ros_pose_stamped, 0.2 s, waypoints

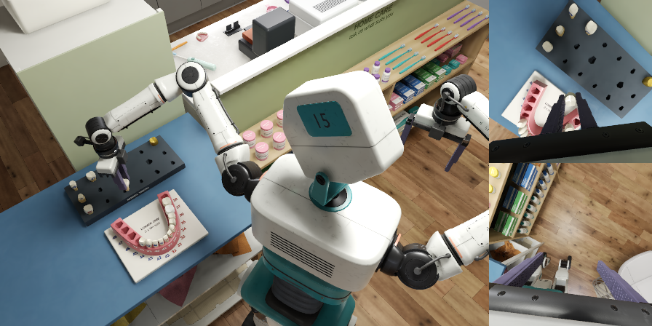R 412 -155 293, 0 0 -100, 0 -100 0, 128. L -61 647 146, 1 1 -100, 88 47 1, 26. Base. Camera -471 -140 1235, 50 35 -79, 54 -84 -4
right_pose: {position: {x: 0.4125, y: -0.1549, z: 0.2926}, orientation: {x: -1.000, y: 0.000, z: 0.000, w: 0.000}}
right_gripper: {position: 0.1280}
left_pose: {position: {x: -0.0615, y: 0.6470, z: 0.1464}, orientation: {x: 0.513, y: 0.858, z: 0.005, w: 0.002}}
left_gripper: {position: 0.0259}
base: {forward: 0.0000, left: 0.0000, turn_left: 0.000}

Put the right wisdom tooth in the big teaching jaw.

right_pose: {position: {x: 0.4115, y: -0.1545, z: 0.2930}, orientation: {x: -1.000, y: 0.000, z: 0.000, w: 0.000}}
left_pose: {position: {x: -0.1480, y: 0.6152, z: 0.1264}, orientation: {x: 0.712, y: 0.702, z: 0.003, w: -0.002}}
left_gripper: {position: 0.0000}
base: {forward: -0.0003, left: 0.0000, turn_left: 0.000}
